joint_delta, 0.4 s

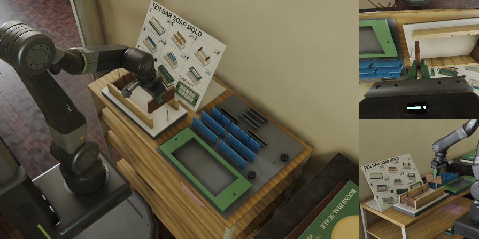R joints -12 5 115 -4 45 11, 403 -2 871, 28 1 -96, -6 100 0, 9. Torso joints 291. Base. Camera -101 -710 1824, 41 47 -78, 75 -66 0

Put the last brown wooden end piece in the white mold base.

R499506507502484503491
